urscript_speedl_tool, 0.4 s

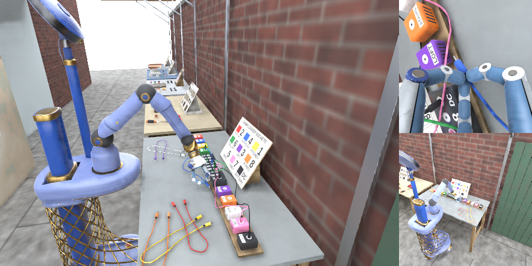R 22 723 1063, 38 82 -43, -54 57 62, 3, tips 0 -9 130, 11 4 131, -7 2 132. Base. Camera 1618, -1 38 92, 100 2 0

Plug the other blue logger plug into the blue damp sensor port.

speedl(in_tool([-0.008, 0.006, -0.057, -0.03, -0.04, 0.14]), a=5)
rq_move(255)
set_thumb([0.000, 0.008, -0.004])
set_index([-0.008, -0.003, -0.005])
set_middle([0.008, -0.006, -0.008])
set_base([0.000, 0.000, 0.000])
